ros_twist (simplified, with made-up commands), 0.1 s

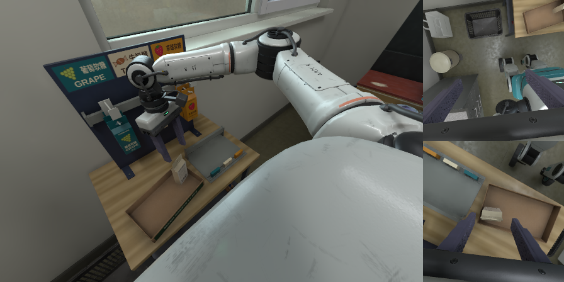R 467 -206 205, -14 -5 -99, -32 95 0, 72. L 257 270 626, 0 0 -100, 0 -100 0, 128. Base. Head -44 47. Camera 128 -55 620, 50 -47 -73, -69 -72 0

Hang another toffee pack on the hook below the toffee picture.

right_twist: {linear: {x: 0.008, y: 0.000, z: -0.073}, angular: {x: 0.00, y: 0.00, z: 0.00}}
right_gripper: {position: 0.072}
left_twist: {linear: {x: 0.000, y: 0.000, z: 0.000}, angular: {x: 0.00, y: 0.00, z: 0.00}}
left_gripper: {position: 0.128}
cmd_vel: {linear: {x: 0.000, y: 0.000}, angular: {z: 0.00}}
head: {pan: 0.00, tilt: 0.00}
